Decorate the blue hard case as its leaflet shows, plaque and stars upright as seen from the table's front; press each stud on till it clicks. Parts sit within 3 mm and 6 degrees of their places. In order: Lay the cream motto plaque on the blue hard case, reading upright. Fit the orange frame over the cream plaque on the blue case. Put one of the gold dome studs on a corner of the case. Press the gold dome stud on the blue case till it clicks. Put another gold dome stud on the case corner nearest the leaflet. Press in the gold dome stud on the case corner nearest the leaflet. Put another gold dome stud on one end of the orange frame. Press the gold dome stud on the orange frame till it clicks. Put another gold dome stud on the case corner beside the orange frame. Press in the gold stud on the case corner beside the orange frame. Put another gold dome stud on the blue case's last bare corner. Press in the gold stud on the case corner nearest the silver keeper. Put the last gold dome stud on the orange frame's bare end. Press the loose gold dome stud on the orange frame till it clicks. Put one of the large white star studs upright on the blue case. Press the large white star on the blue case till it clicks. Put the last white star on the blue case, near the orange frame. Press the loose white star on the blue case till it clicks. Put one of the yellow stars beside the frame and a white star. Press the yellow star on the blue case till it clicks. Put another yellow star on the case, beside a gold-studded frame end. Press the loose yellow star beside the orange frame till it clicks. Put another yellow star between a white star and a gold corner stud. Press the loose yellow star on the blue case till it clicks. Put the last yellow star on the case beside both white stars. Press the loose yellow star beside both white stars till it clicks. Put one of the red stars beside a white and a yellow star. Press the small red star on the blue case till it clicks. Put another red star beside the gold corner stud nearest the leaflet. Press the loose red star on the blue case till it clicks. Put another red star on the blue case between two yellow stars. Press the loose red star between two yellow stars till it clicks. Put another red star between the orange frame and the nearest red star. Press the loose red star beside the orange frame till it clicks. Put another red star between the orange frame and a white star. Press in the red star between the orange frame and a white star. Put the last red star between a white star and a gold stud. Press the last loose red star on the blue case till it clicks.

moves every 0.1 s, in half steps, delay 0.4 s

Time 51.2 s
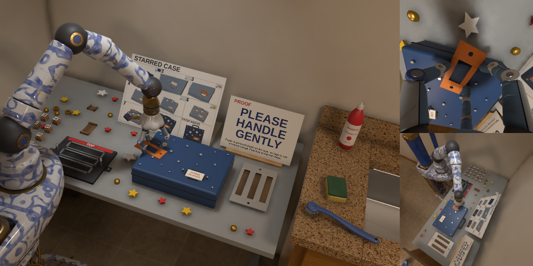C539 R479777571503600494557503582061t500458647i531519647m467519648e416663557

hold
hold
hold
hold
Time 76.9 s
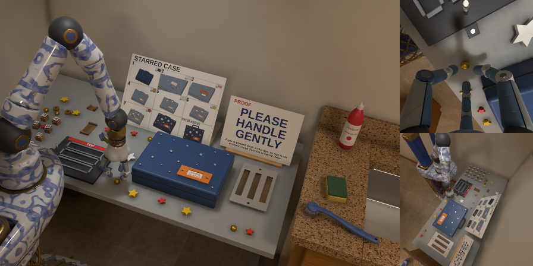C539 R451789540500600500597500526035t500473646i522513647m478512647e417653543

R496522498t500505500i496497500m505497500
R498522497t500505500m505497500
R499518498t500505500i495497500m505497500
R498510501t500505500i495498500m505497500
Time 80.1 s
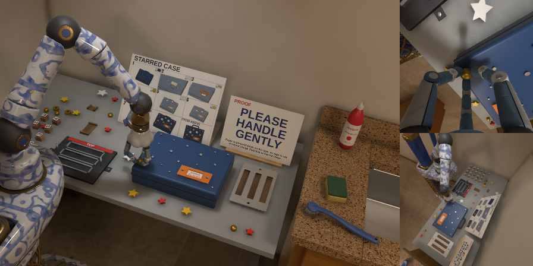C539 R470774545500600500599500517019t500483647i515509646m486508647e414653546

hold
hold
hold
Rt500501499i498499499m502498499
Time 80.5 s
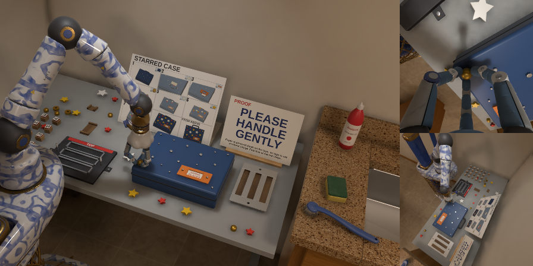C539 R470775545500600500599500517019t500483647i516509647m486508647e415653546

Rt500499500i499500500m501500500
Ri501501500m499501500
Rt500499500i502501500m499501500
Rt500498500i502501500m498501500
Rt500497500i503502500m497501500
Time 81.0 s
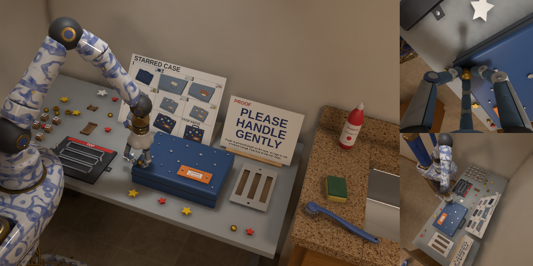C539 R470776545500600500599500517019t500482647i516509647m485508647e415654546

Rt500495500i504502500m495503500
hold
hold
hold
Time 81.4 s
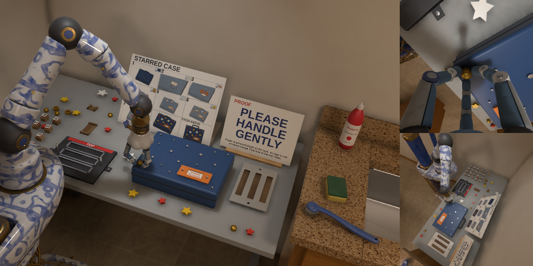C539 R470776545500600500599500517023t500480647i517510647m484509647e415654546

Rm500500499
hold
R500492500
R500478500
R497472492
R491480479
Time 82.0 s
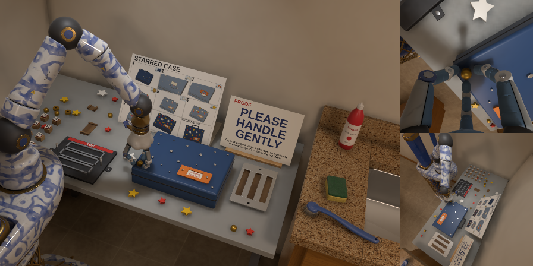C539 R470776545500600500599500517032t500476647i521512647m479512647e415654546

R491492474
R491504479
R495510486
R499514496
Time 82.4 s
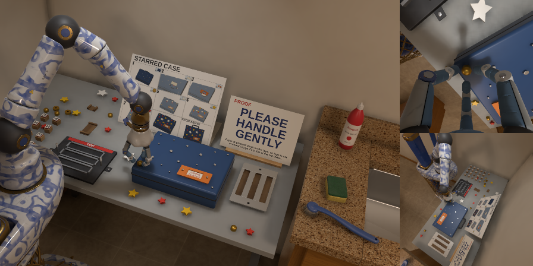C539 R470772544500600500599500517032t500476647i521512647m480512646e413651545

R501516502
R500518503
R500518503
Ri503503503
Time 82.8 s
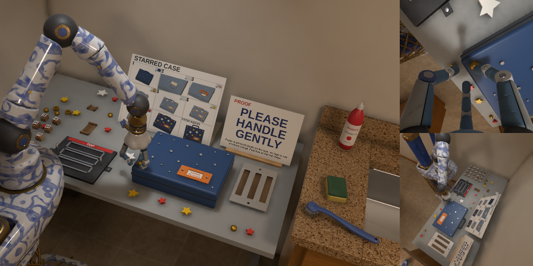C539 R468772540500600500599500517032t500476647i521512647m480512646e413650543

hold
Ri505504505
Ri506504505
R497500502t500497500i510507506m497502500
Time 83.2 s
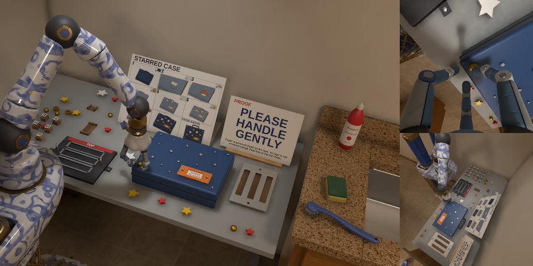C539 R469774541500600501599499517029t500476647i518510644m480512646e415651543

R493478508i511508506
R478464527i512507505
R452468546i502501500
R428482564i497497498e435482514
R414494578498498501500
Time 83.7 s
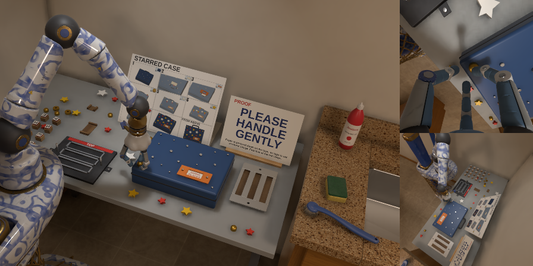C539 R468773541500600501599500517030t500475647i518511645m479512646e414651543

R407500586i497498498
R402504586500498500500
R402508586500496500500
R401512588
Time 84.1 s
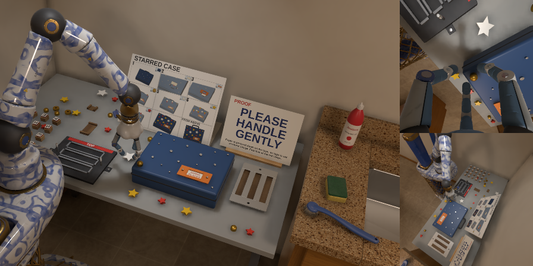C539 R459767550500600500599500517041t500473647i527516649m477513646e403646544

R401512588501498502500
R402512586501496502500e438518524
R402514586
R402516586501498502500
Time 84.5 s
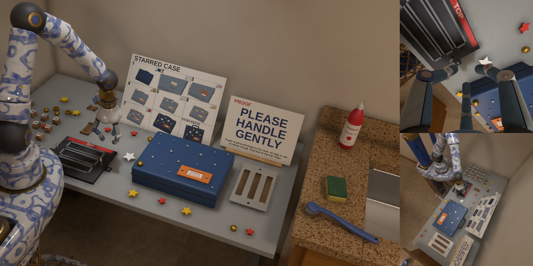C539 R438768569501600500598499519038t500473647i524514647m477513646e388645547

R404516585501498502500
R401518588501496502500
R402520586
R404520585503498500500
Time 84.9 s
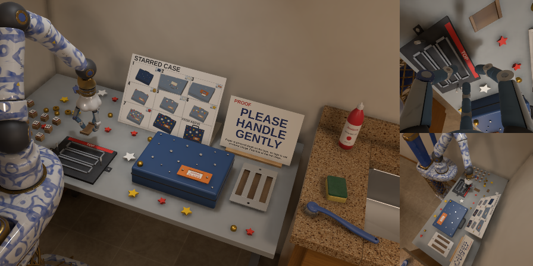C539 R416771589501600499598500521038t500473647i523514647m477514646e374649553

R405522587503496500500
R405524587
R410528583501498502500e456564531
R412530579
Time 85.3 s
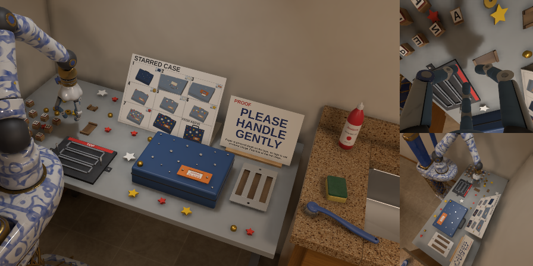C539 R394775609500600499597500523038t500473647i523514647m477514646e362657559

R423534571
R441538555503498500500
R462536536
R484534519
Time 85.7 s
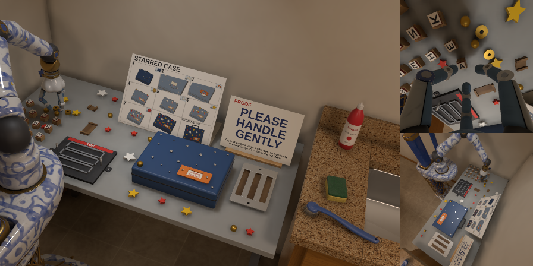C539 R373780628500600499597500525038t500473647i523514647m477514646e351670566

R499526508
hold
hold
hold
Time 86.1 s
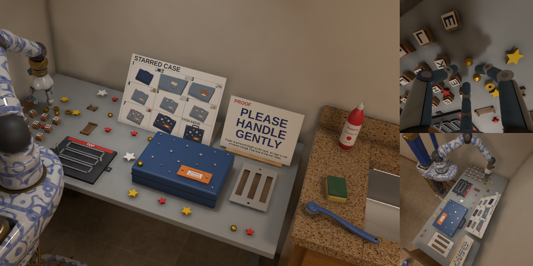C539 R359788640501600499597499526038t500473647i523514647m477514646e346684572

hold
R501510504t500505500i496497500m504498500
R499520508
R500522507t500505500i496497500m504498500
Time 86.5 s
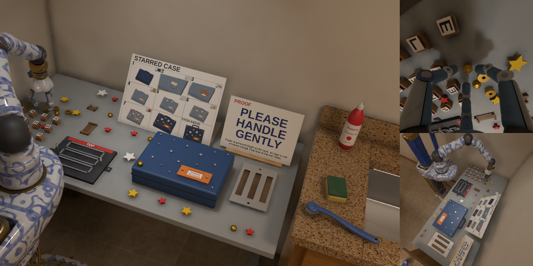C539 R359792641501600500597499526038t500473647i523514647m477514646e347686573

R501518502t500505500i495498500m504498500
R500508500t500505500i495498500m504498500
Rt500505500i495498500m504498500
Rt500505500i495497500m504497500
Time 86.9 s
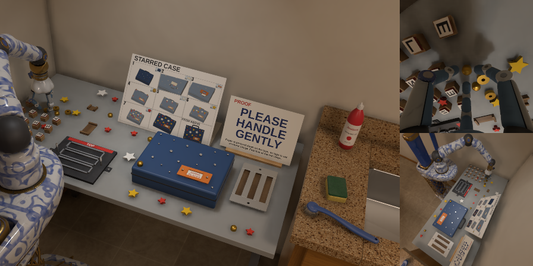C539 R359794642500600500597500526032t500477647i521512647m479512646e347689574

Rt500505500i495497500m504497500
Rt500502499i498498499m501499499
Rt500503498i496497497m503498498
R502498499
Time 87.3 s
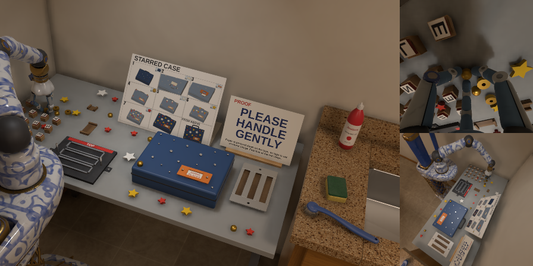C539 R359796643500600500597500526021t500482647i516510647m483510646e347690575

R507480500
R519460496
R548452484500504500500
R578452471500506500500
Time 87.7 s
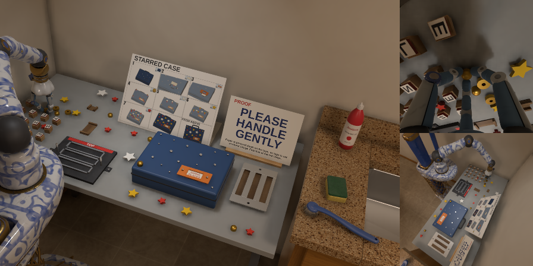C539 R359796643500600500597500526019t500484647i515509647m484509647e347690575

R601456461498506501500
R615462453498508501500e543450487
R621466451500510500500
R620468449499510498500
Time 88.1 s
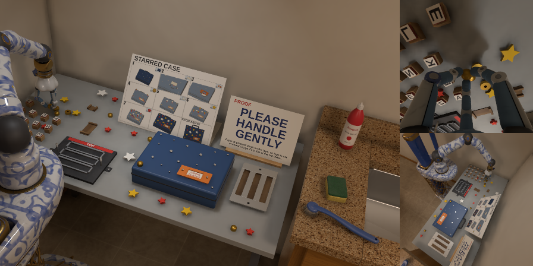C539 R366788640500600501597500524019t500484647i515509646m484509646e349684573

R624472449497510500500
R624474451497510500500
R624476451499512498500
R623476450499512498500i497498499
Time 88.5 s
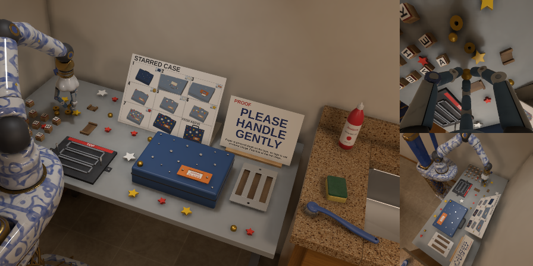C539 R392780629500600501598500518019t500484647i515509646m484509646e359672570

R623476450500512500500e559490495
R623478450500512500500
R623482450499510498500
R623482450499510498500
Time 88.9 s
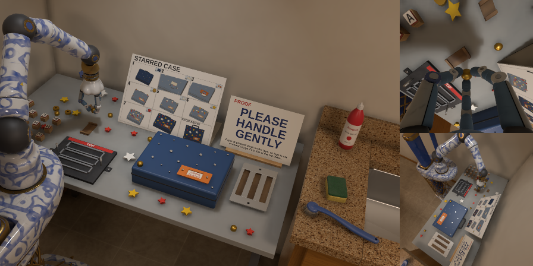C539 R419774618500600500600500509019t500484647i515509646m484509646e373665568

R623484450500510500500
R623488450500510500500
R619492452499508498500
R613498454499508498500e569530495
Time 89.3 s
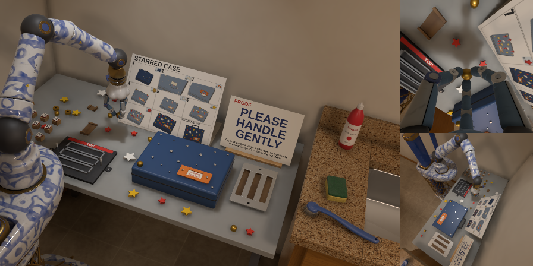C539 R446770606500600500600500501019t500484647i515509647m484509646e388664567

R594508462502506499500e562532496
R573518470502504499500
R544524482
R517528492
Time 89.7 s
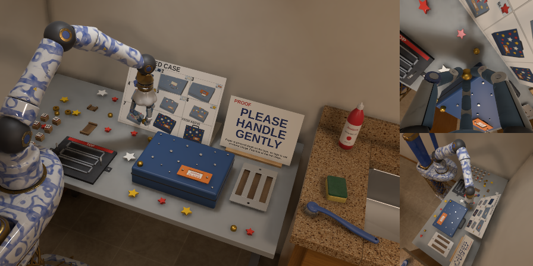C539 R473767595499600500600501494019t500484647i515509647m484509646e405667566

R503518498
hold
hold
hold
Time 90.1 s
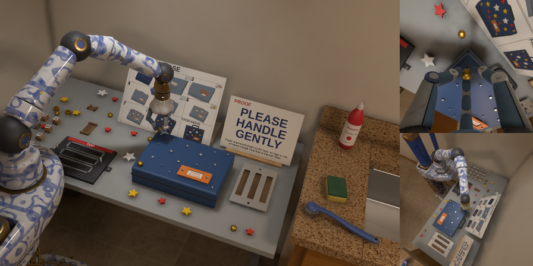C539 R486772590499600500600500491019t500484647i515509647m484509646e417674565

R500504503
R500506503m504499499
R501506502
R500506500
R500508500
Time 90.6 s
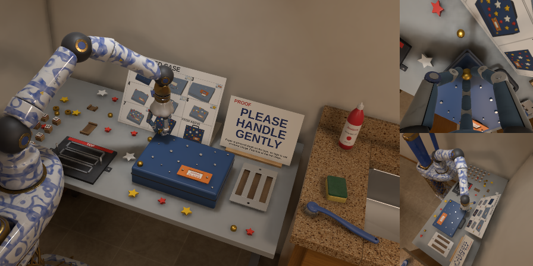C539 R486773589500600500600500491019t500484647i515509647m484509646e417675565

R500508500
hold
hold
hold
